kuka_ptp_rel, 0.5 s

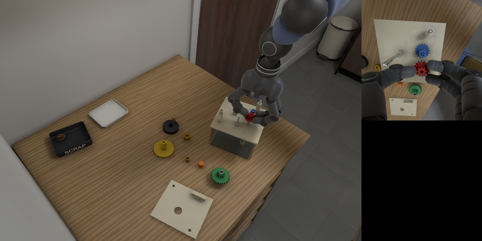R joints 130 38 -117 132 -70 22 -12, 565 -162 144, 1 0 -100, -98 -22 -1, 18, tips 0 -22 159, 15 19 160, -15 19 160. Torso joints 592. Base. Camera 386 428 754, 41 -53 -74, -77 -63 3

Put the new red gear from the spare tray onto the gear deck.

PTP_REL {A1 -1.06, A2 -0.06, A3 -0.25, A4 0.20, A5 0.26, A6 -1.29, A7 0.20}
GRIP(3.7)
